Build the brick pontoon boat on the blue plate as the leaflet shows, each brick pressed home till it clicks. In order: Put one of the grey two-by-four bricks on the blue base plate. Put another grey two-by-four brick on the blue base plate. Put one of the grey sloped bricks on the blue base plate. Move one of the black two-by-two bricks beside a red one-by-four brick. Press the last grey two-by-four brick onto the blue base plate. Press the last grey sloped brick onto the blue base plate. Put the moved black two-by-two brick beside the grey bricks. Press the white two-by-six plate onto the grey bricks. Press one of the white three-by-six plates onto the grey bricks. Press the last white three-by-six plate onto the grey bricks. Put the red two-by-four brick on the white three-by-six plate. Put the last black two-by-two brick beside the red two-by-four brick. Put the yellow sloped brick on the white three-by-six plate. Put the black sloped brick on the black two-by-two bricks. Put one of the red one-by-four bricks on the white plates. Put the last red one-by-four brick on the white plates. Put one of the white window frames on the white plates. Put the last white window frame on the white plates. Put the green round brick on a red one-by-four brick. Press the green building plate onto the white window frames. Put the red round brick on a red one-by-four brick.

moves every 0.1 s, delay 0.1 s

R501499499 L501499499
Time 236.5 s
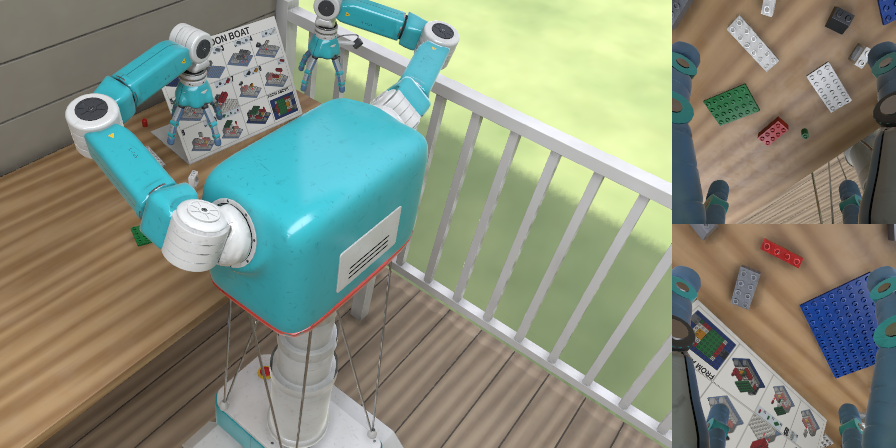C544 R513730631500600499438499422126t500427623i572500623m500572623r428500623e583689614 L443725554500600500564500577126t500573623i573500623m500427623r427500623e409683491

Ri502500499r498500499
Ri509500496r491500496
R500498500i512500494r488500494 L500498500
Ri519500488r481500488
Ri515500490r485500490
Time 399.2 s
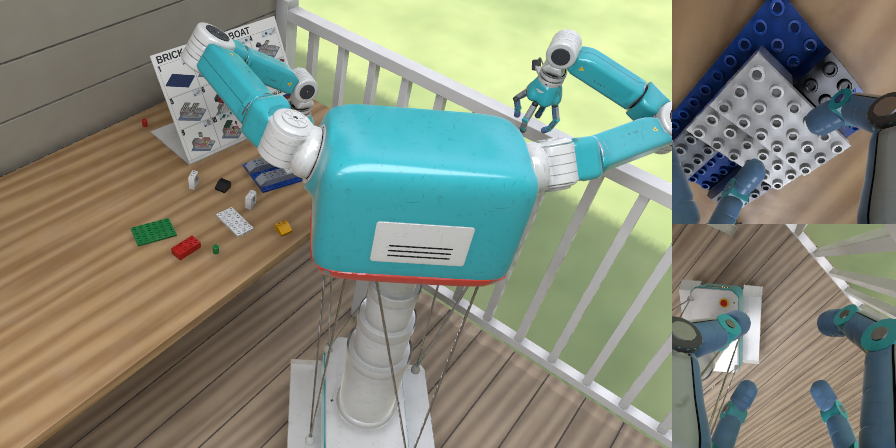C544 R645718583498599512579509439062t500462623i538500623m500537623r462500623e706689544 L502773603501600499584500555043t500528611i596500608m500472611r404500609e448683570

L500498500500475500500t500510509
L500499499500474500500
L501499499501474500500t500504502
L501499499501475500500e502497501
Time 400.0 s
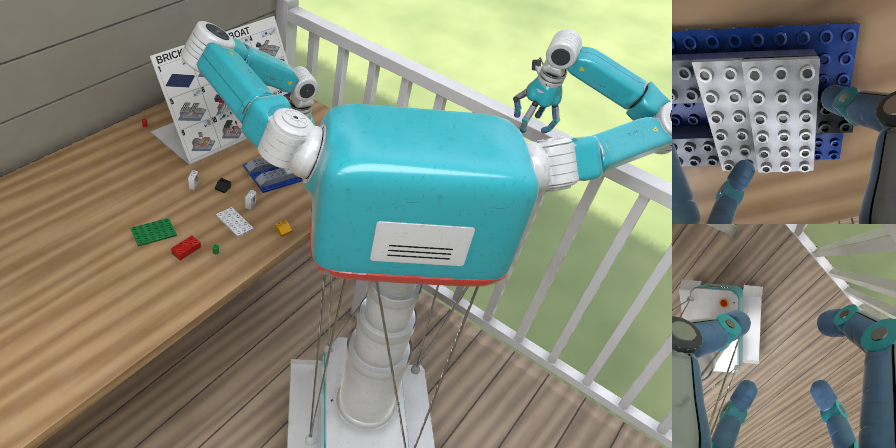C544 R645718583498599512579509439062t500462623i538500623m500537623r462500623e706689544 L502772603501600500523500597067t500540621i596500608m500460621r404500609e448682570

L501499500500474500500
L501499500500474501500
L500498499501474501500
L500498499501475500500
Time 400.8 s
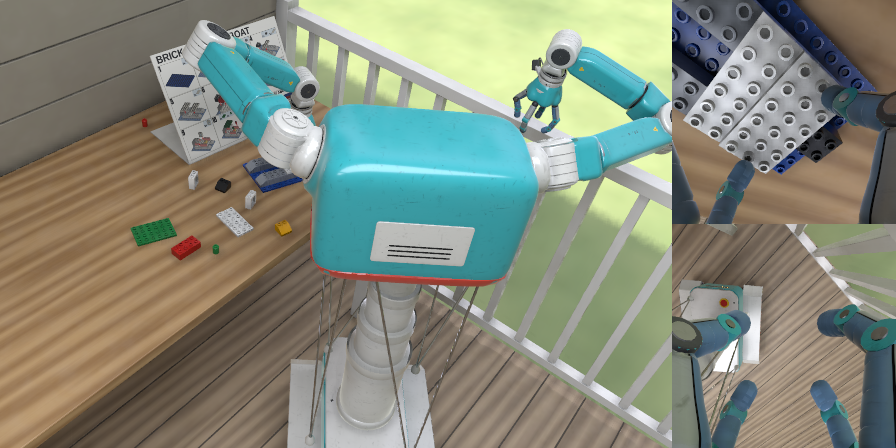C544 R645718583498599512579509439062t500462623i538500623m500537623r462500623e706689544 L502772603500600500450500587067t500540621i596500608m500460621r404500609e449682570

hold
hold
L499500499499501500500
L499502498499501501500
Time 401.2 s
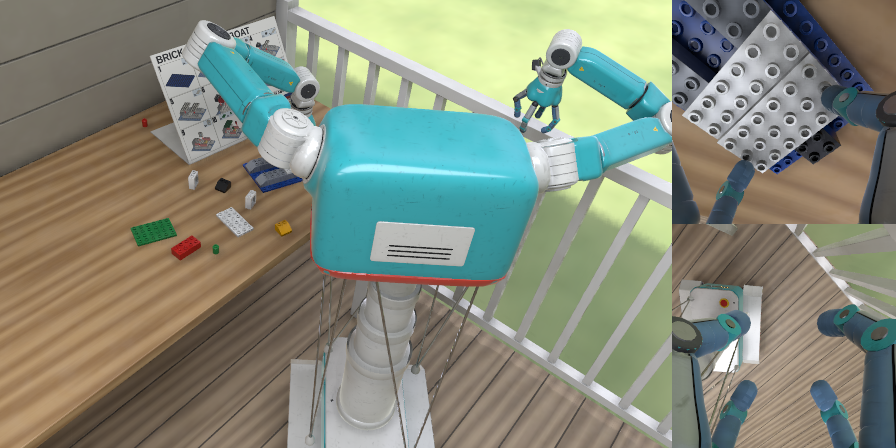C544 R645718583498599512579509439062t500462623i538500623m500537623r462500623e706689544 L502772603500600500448500586067t500540621i596500608m500460621r404500609e449682570

L499504498
L500506499
L500507499
L500509499
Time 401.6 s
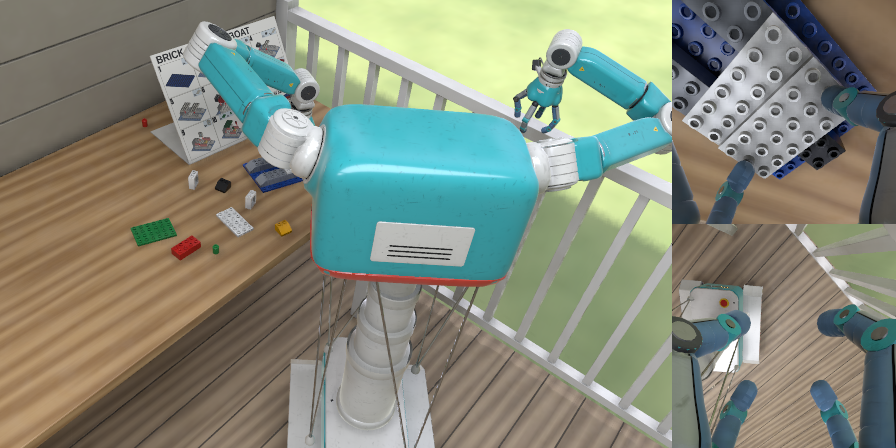C544 R645718582498599512579509439062t500462623i538500623m500537623r462500623e706689544 L502774603499600499449500586067t500540620i596500608m500460620r404500609e449683571

L499512500
L499514500
L500516499
L500517499t500501501
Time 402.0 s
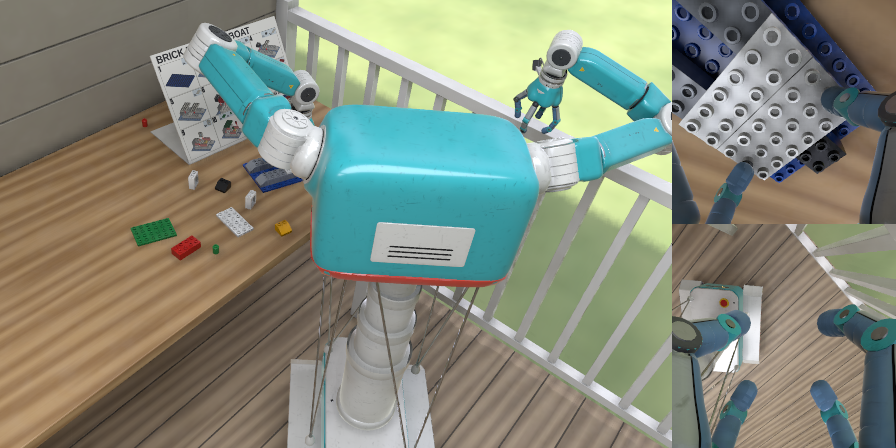C544 R645718582498599512579509439062t500462623i538500623m500537623r462500623e706689544 L502775603499600500449500586067t500540620i596500608m500459619r404500609e449683571

L500519499t500500502m500501503
L499521499t500500502
L499501502500500500500t500499501m500502503
Lt500497500m500503503
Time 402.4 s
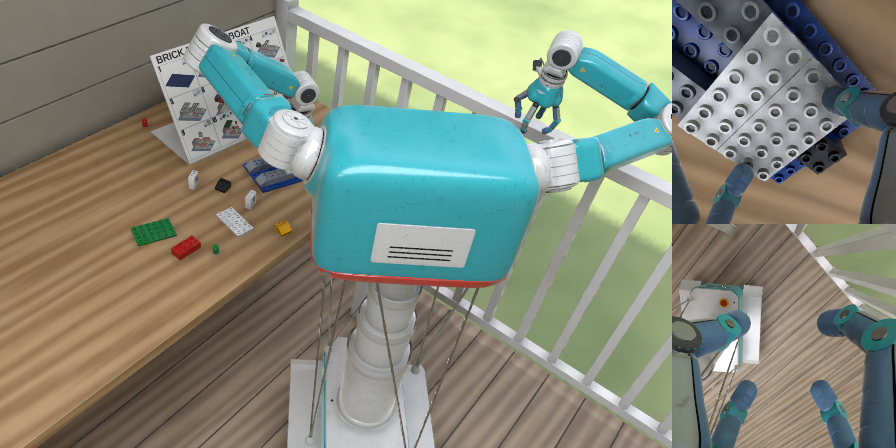C544 R645718582498599512579509439062t500462623i538500623m500537623r462500623e706689544 L502775603499600501449499586067t500541620i596500608m500460618r404500609e449684571

Lm500503501
L500502499t500499499m500504501
Lt500500499
Lm500503500
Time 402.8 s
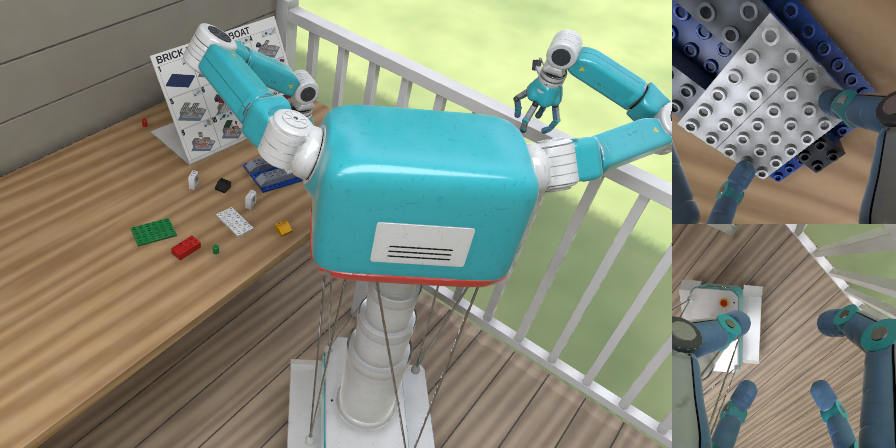C544 R645718582498599512579509439062t500462623i538500623m500537623r462500623e706689544 L502775603500600500449500586063t500538619i596500608m500461620r404500609e449684571

L499501500
L499500500
L499499500t500503503m500500503
L499496500t500505504m500496505
L499492499500500501500m500495505
L500492499m500495504
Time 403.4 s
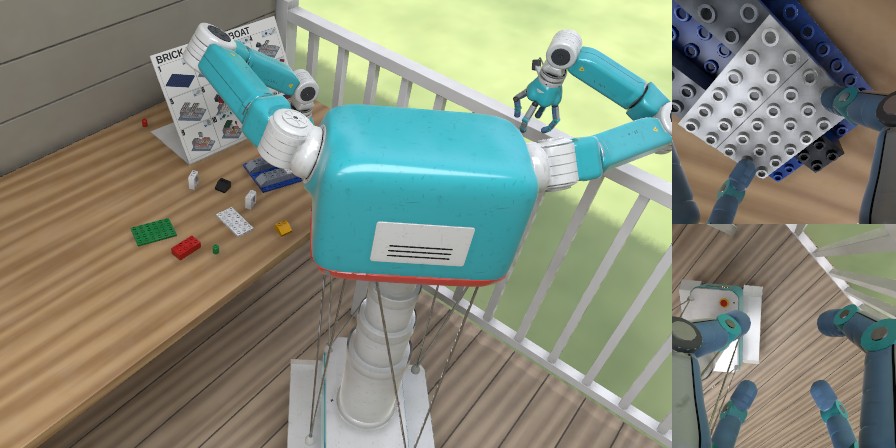C544 R645718583498599512579509439062t500462623i538500623m500537623r462500623e706689544 L502774603499600500449500586066t500541621i596500608m500461622r404500609e449683571

Lm500498501
Lm500500499
L500499499m500500498
Lt500497498m500502497
L500501499t500496500i499500501m500505499
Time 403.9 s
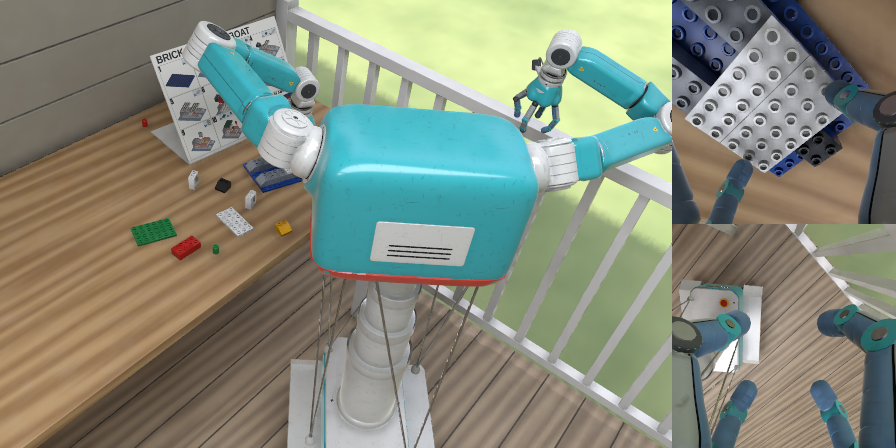C544 R645718583498599512579509439062t500462623i538500623m500537623r462500623e706689544 L502772603498600500449499586071t500542622i596500608m500458623r404500609e449682570

L500504499500499499500t500498498i500500501m500501498
L500507499t500496499i499500501m500505499
L500508499t500500499i499500500m500500499
L500509499i500500499m500499499
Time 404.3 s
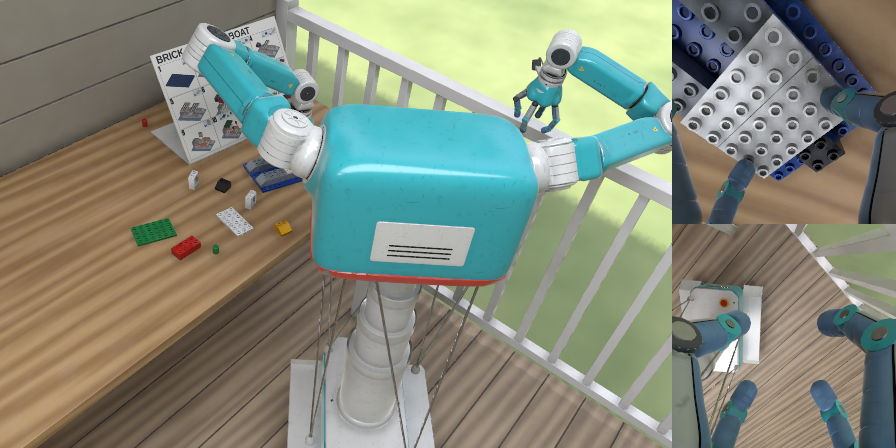C544 R645718583498599512579509439062t500462623i538500623m500537623r462500623e706689544 L502774603500600500448500586064t500539621i595500609m500461621r404500609e448683571

L499512500i503500497
L499514500t500502500i503500497m500498501
L500517500
L500520500t500503501i503500497m500499503
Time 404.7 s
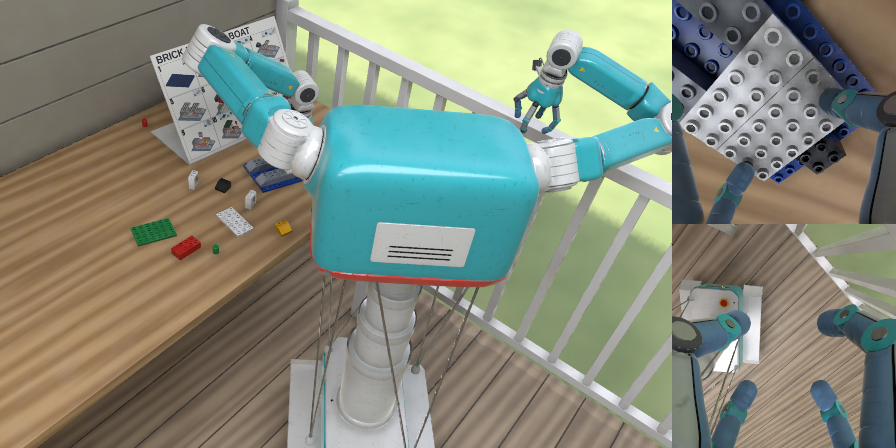C544 R645718582498599512579509439062t500462623i538500623m500537623r462500623e706689544 L502775603499600501448499586065t500538619i593500611m500460618r404500609e449684571

L500523500t500504502m500499504
L500523500t500504503m500499505
L499501502500500500500t500501501m500502503
Lm500503503
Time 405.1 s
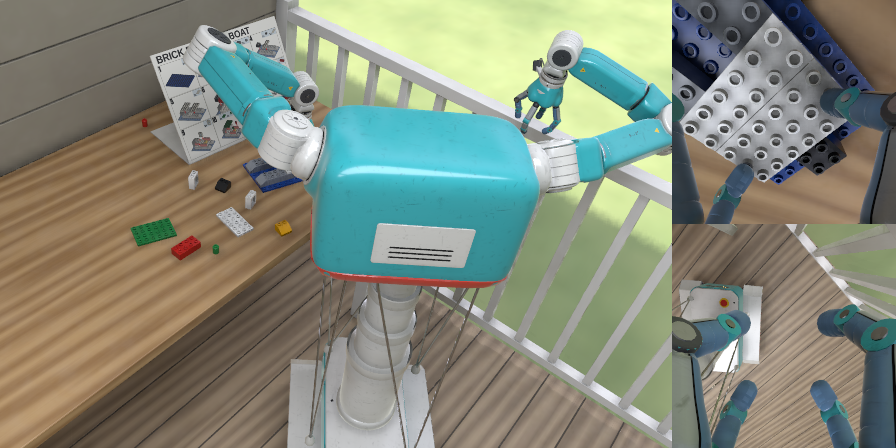C544 R645718582498599512579509439062t500462623i538500623m500537623r462500623e706689544 L502775603500600501448499586065t500539619i593500611m500460618r404500609e449685571

Lt500498499
L500502499m500503501
Lt500498499
L499501501
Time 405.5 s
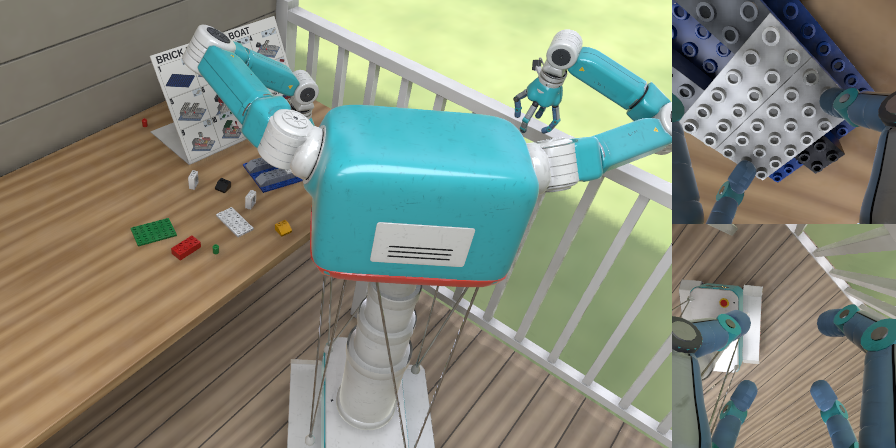C544 R645718582498599512579509439062t500462623i538500623m500537623r462500623e706689544 L502775603500600500448500586063t500538619i593500611m500462619r404500609e448684571

L499500500m500502500
L499499500
L499498499t500506505m500496506
L499494499500500501500m500495505
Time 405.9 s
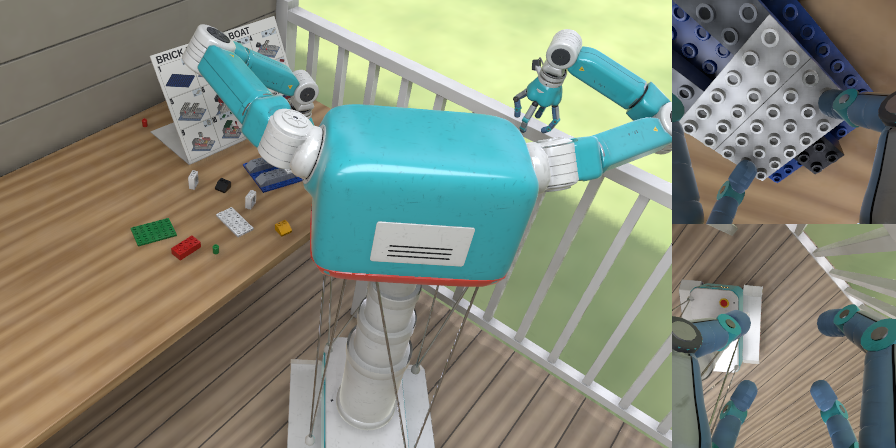C544 R645718583498599512579509439062t500462623i538500623m500537623r462500623e706689544 L502775603500600501448499586062t500538619i593500611m500463619r404500609e448684571

L499491498499500501500m500494504
L500493498t500501501m500496501
Lm500498500
hold
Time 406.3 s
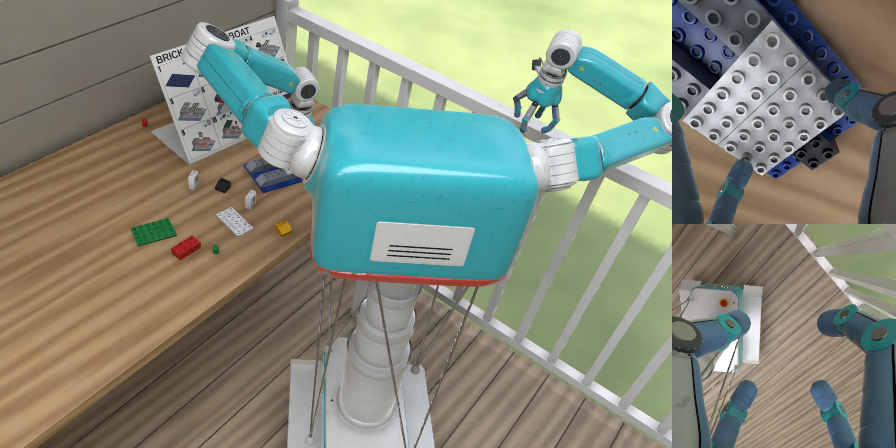C544 R645718583498599512579509439062t500462623i538500623m500537623r462500623e706689544 L502772603499600500448500586073t500544623i593500611m500457624r404500609e448683570

Lm500500499
L500500499t500498499i503500497m500501499
L501502498500501500500t500493499i502500498m500510498r501500501
L502505498499502499500t500497499i503500497m500502499r500500499
L502507498t500493499i502500498m500511498r501500501
L501509499500501500500t500502500i504500497m500498500r500500499
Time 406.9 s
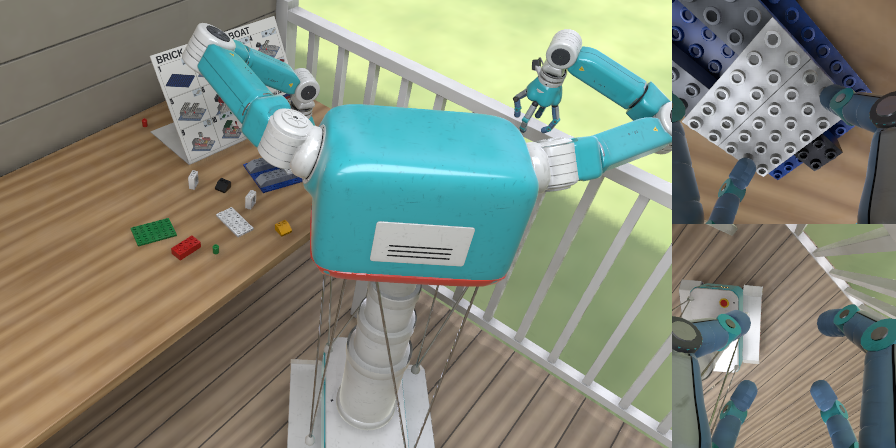C544 R645718583498599512579509439062t500462623i538500623m500537623r462500623e706689544 L502774603499600499450500586063t500539622i592500612m500462622r404500609e448684571

L500510499t500497499i503500498m500505499r500500499
L501513498t500494499i499500500m500507498r503500502
L501515498t500495499i496500503m500506498r505500504
L501518497t500498500i495500504m500503498
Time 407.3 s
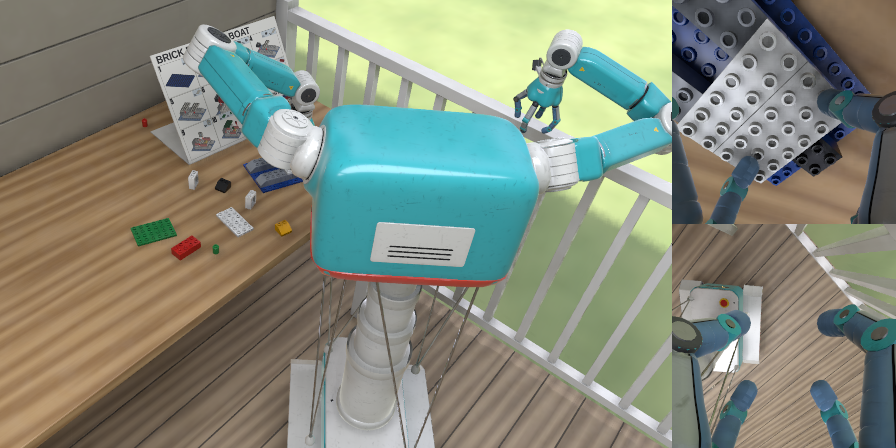C544 R645718582498599512579509439062t500462623i538500623m500537623r462500623e706689544 L502775603498600501450498586058t500537620i593500611m500465621r408500612e449684571

L501521497t500499500i495500504m500501499
L500522497i495500504m500501499
L499500502500500500500t500500501i498500501m500500501r497500498
L499500502i501500499r496500497
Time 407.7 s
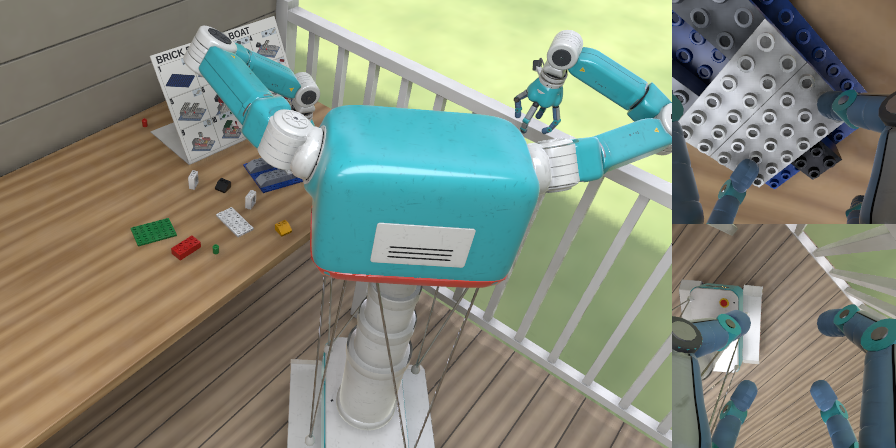C544 R645718582498599512579509439062t500462623i538500623m500537623r462500623e706689544 L502776603498600503450496586058t500537618i587500616m500465618r413500616e449685571

L500502502t500501502i504500497m500499502
Lt500499500m500501501
Lt500498499m500502499r498500498
L500502499t500497498
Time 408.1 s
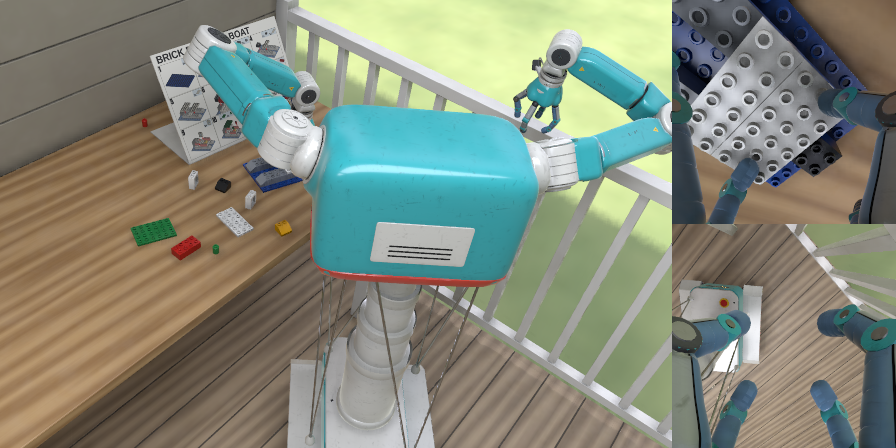C544 R645718582498599512579509439062t500462623i538500623m500537623r462500623e706689544 L502775604498600503450496586059t500537620i588500615m500465619r410500614e449685571

L500501499
L499499499i501500499m500501499r498500498
L500495497498500499500t500501501i501500499m500500501r496500497
L501489495496500498500t500504503i503500497m500496503r494500495
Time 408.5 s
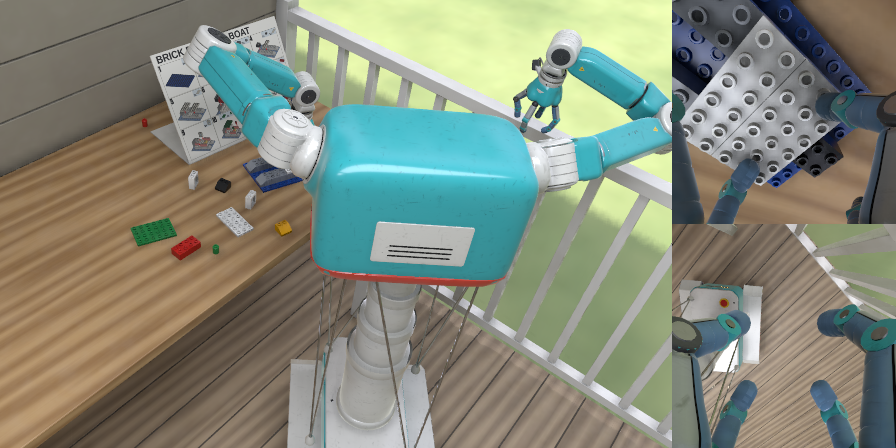C544 R645718583498599512579509439062t500462623i538500623m500537623r462500623e706689544 L502775604498600503450497586056t500535618i591500613m500466618r412500616e449685571

L501489495t500507505i503500497m500492505r495500496
L501494497t500507504i504500497m500492504
Lt500504503i503500498m500495503r497500497
Lt500502501i504500497
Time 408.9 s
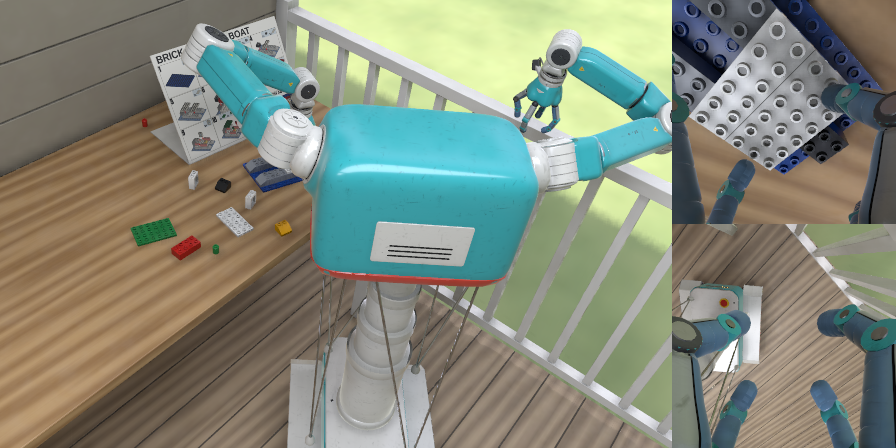C544 R645718583498599512579509439062t500462623i538500623m500537623r462500623e706689544 L502773602500600499450500587069t500541622i590500614m500459622r410500614e448683570

Li503500497r496500497
L500496499i504500497
L500488499
L500479499i502500498r497500497
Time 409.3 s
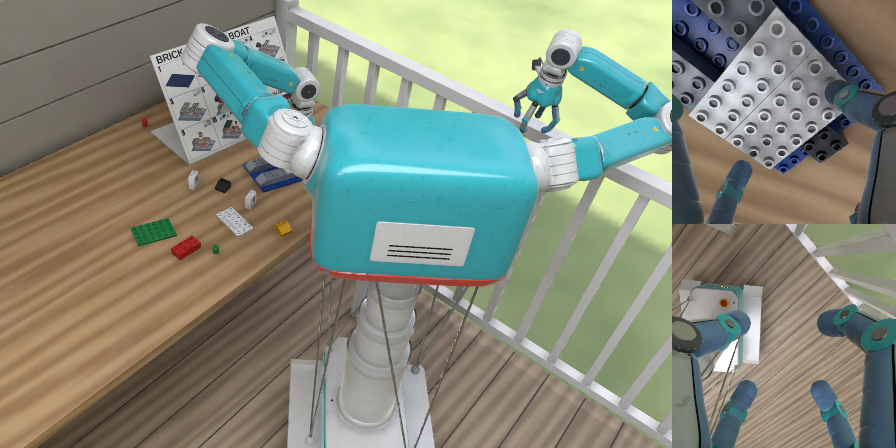C544 R645718583498599512579509439062t500462623i538500623m500537623r462500623e706689544 L502772602500600499450501587073t500543623i593500611m500457623r408500612e447682570

L500471500i503500497r497500497
L500467499i503500497r497500497
L500467499r498500498
L500472499
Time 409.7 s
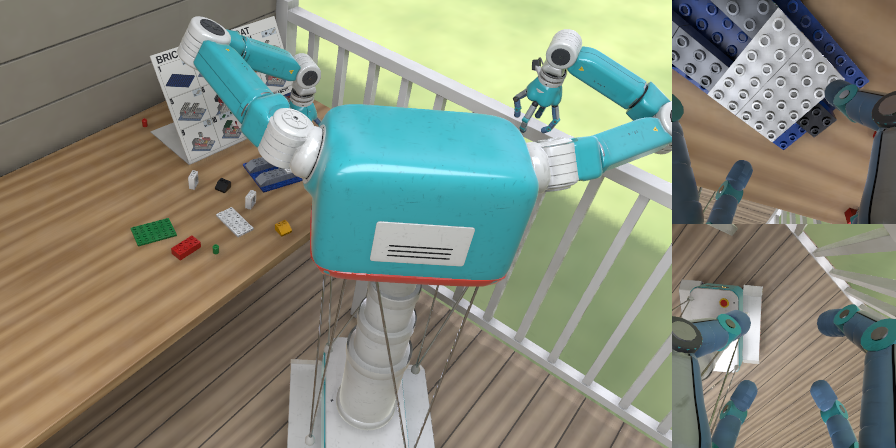C544 R645718583498599512579509439062t500462623i538500623m500537623r462500623e706689544 L502761602500600499450500587073t500543623i593500611m500457623r407500612e446677567

L500483500
Lr498500498
Lr498500498
L500499499
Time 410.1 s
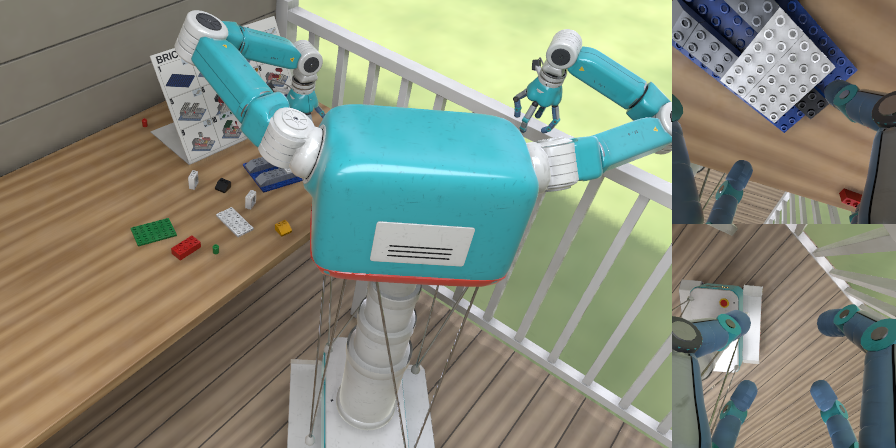C544 R645718583498599512579509439062t500462623i538500623m500537623r462500623e706689544 L502754602500600499450500587073t500543623i594500611m500457623r409500613e445674566

B499500499
B493500494
Lr496500497 B484500485
B473500474
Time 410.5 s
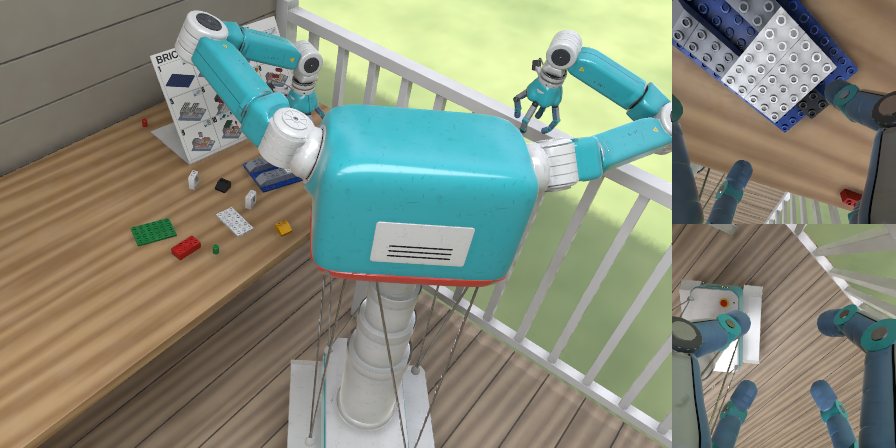C544 R645718582499599512578508438062t500462623i538500623m500537623r462500623e706689542 L503754602499600499450501587073t500543623i594500611m500457623r410500614e446674565

R501498496 B462500463
L501498498r497500497 B454500453
Lr497500497 B446500444
R500499498 Lr497500497 B440500436
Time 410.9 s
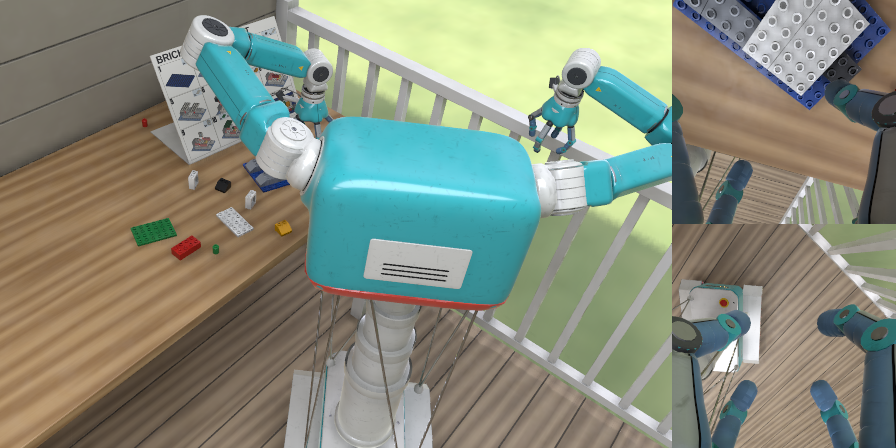C544 R651718559500599512573509432062t500462623i538500623m500537623r462500623e708689514 L510754591499600499458500591073t500543623i594500611m500457623r407500611e450674559

R500498497 L500498499500501500500 B436499428
B433499421
B433499415
R500499499 B436499414
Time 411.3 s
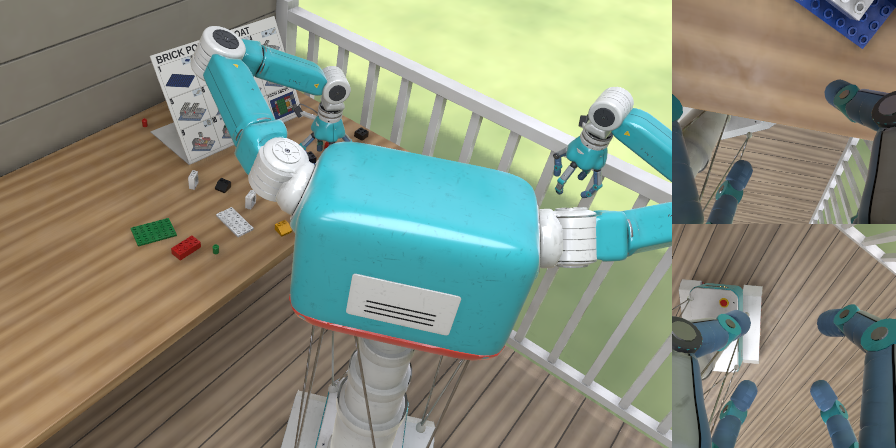C544 R656718513501599512561509421062t500462623i538500623m500537623r462500623e704689454 L522754568499600499474501596073t500543623i594500611m500457623r407500611e459674545

B439499414
B444498419
B450497428
B459496435
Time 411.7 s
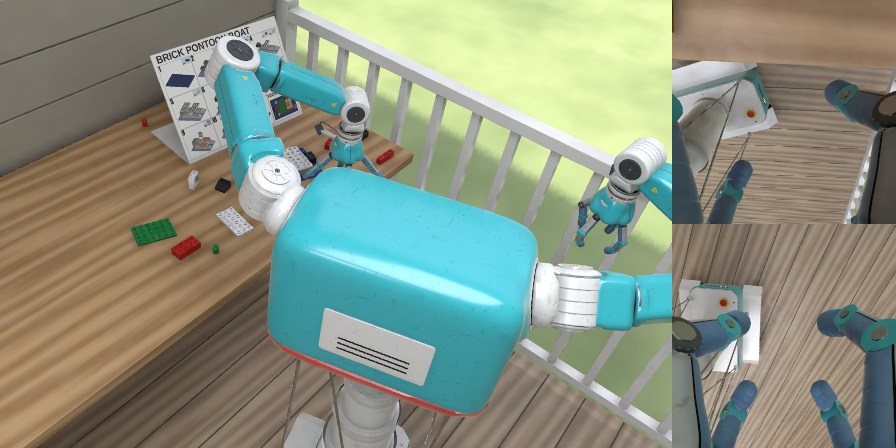C544 R656718474503599512548509413062t500462623i538500623m500537623r462500623e695689410 L533753549499600499489500599073t500543623i594500611m500457623r407500611e467674537

B469495443
B480495454
R500499502 L500500501
B496494486
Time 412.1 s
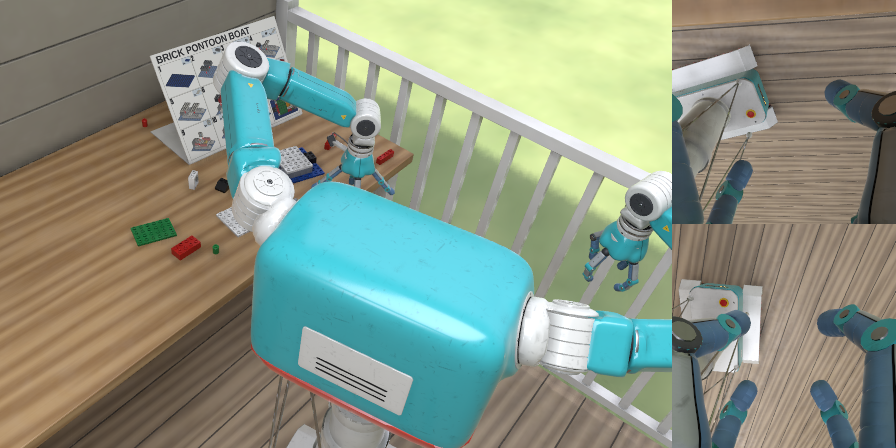C544 R655718456504599512540509409062t500462623i538500623m500537623r462500623e690689393 L539754541499600500498500600073t500543623i594500611m500457623r407500611e471674536

R500500503 L498500501500499500500 B497493505
B497493518
B498493529
R499498499 B498494538
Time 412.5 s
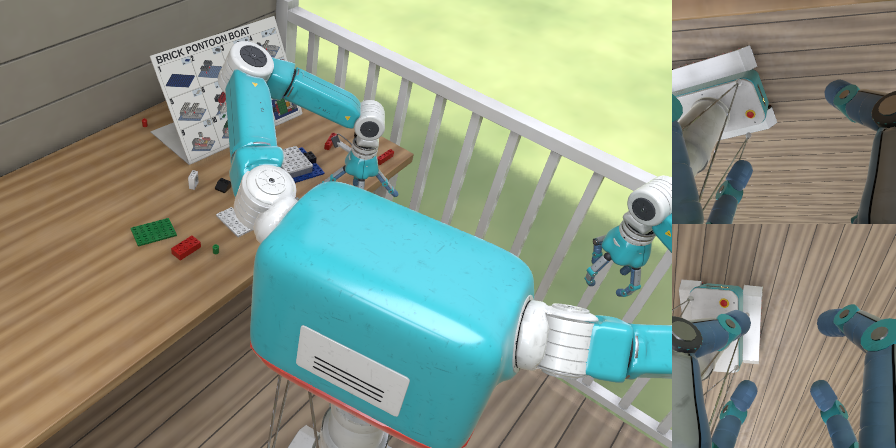C544 R655718455504599511540509409062t500462623i538500623m500537623r462500623e690689392 L539754541499600499497501600073t500543623i594500611m500457623r407500611e471674535

B497495546
R499499501 L499499500 B497496551
B497498554
B497500560
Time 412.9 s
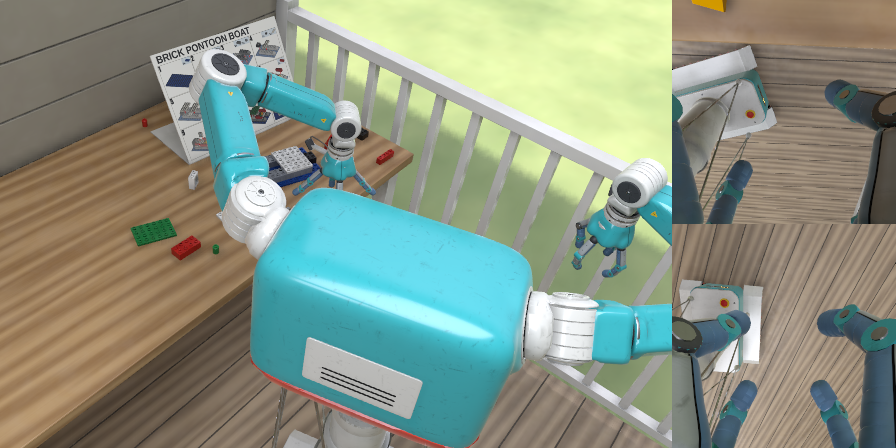C544 R650718467503599512551509414062t500462623i538500623m500537623r462500623e693689409 L524754537499600499485500599073t500543623i594500611m500457623r407500611e458674524

L499499500 B497501566
B498503570
R500499500 B498506573
R500499501 B498507578
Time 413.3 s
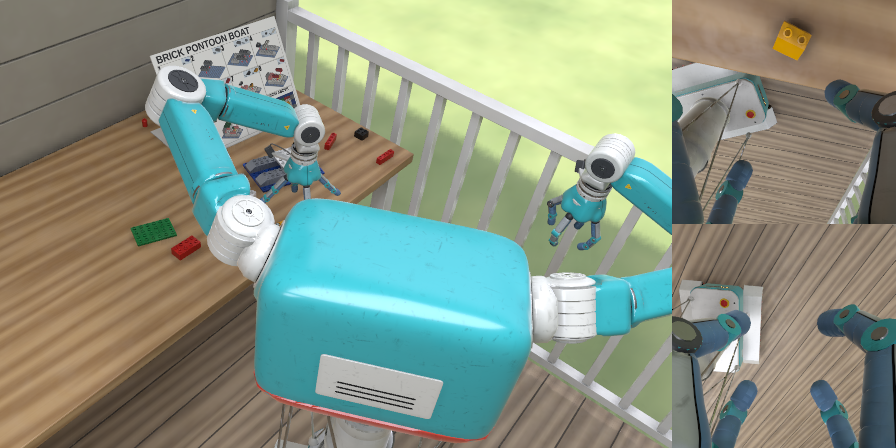C544 R638718487500599512568509427062t500462623i538500623m500537623r462500623e692689443 L500754528499600499464500593073t500543623i594500611m500457623r407500611e437674497

L499499500 B498510582
B498512584
R499499500 B497515584
B497517585
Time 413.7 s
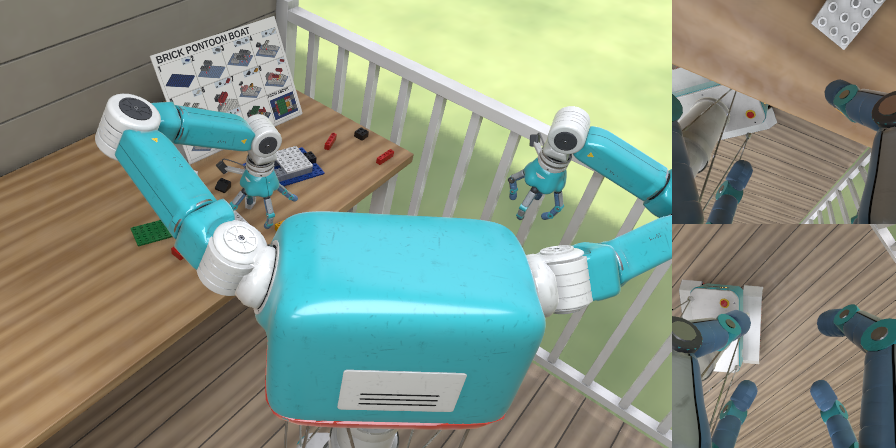C544 R624718504498599512582509443062t500462623i538500623m500537623r462500623e687689468 L480754515500600499446501584073t500543623i594500611m500457623r407500611e426674476

B498520587
L499500500 B499523584
B498525580
B498528570
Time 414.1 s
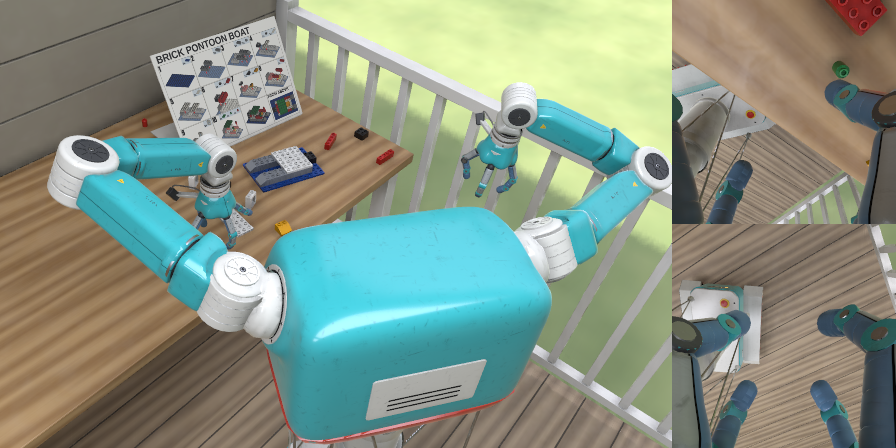C544 R598718522495599511595509469062t500462623i538500623m500537623r462500623e666689510 L457754492500600499424501565073t500543623i594500611m500457623r407500611e416674435

B497530568
B497533564
B497535562
R501499499 B497537558
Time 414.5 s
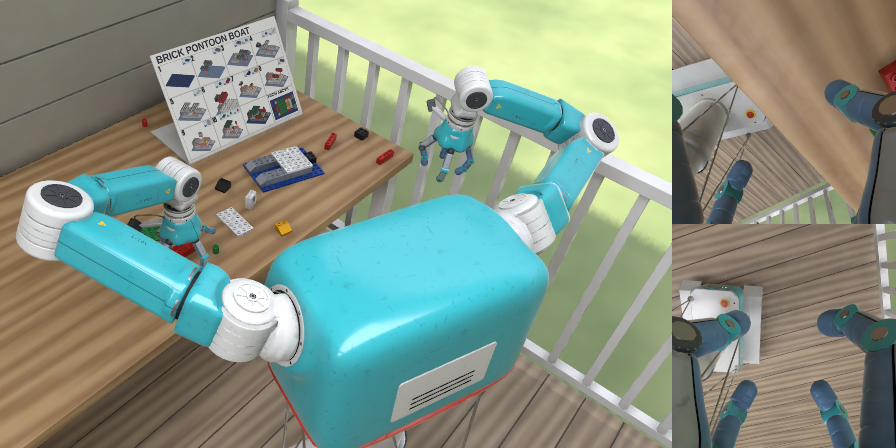C544 R580718530493599510599509486062t500462623i538500623m500537623r462500623e652689527 L446754475500600499413501550073t500543623i594500611m500457623r407500611e416674415

B497540545
B496541541
L501498500 B496543536
Le501497502 B496545533
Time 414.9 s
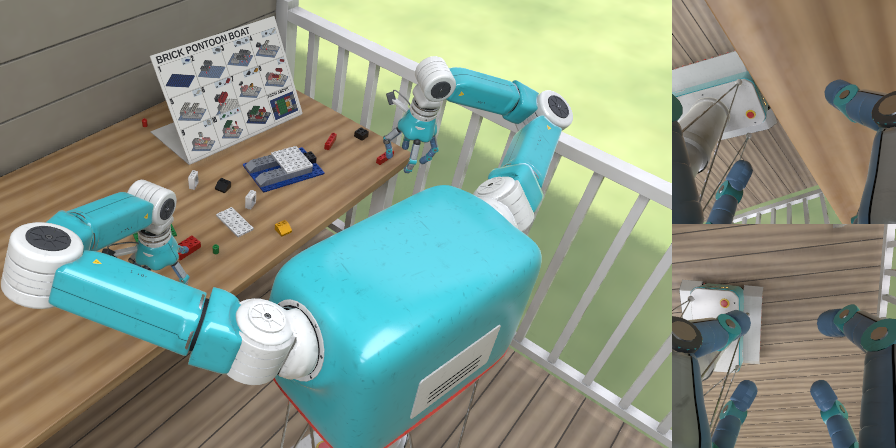C544 R562718535491599508600509502062t500462623i538500623m500537623r462500623e633689544 L439754459500600499406500535073t500543623i594500611m500457623r407500611e419674395

B496546526
R501499500 B496547514
B495548508
B497549507
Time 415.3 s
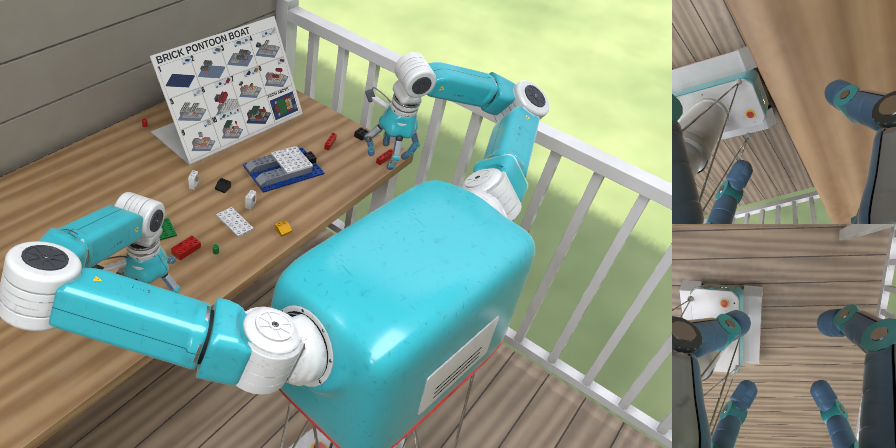C544 R553718537491599508599508510062t500462623i538500623m500537623r462500623e624689551 L436754452500600499404501528073t500543623i594500611m500457623r407500611e421673386

B506549518
B520550524
B532549529
B540548537
